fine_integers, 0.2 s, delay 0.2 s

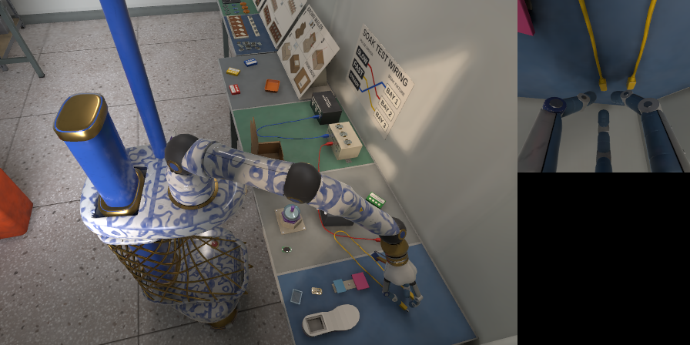R 704 -333 847, 31 -53 -79, 94 8 32, 26, tips 0 -21 146, 18 10 147, -18 10 146. Base. Camera 208 -567 1808, 6 60 -80, 100 -5 4
70380,-33328,84666,17750,17502,-2043,2577,0,-2119,14637,1791,1018,14692,-1812,1035,14646,0,0,0

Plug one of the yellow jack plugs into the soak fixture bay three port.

70325,-33598,82797,17378,17844,-1877,2539,0,-2126,14637,1802,1019,14689,-1789,1086,14649,21,8,-2
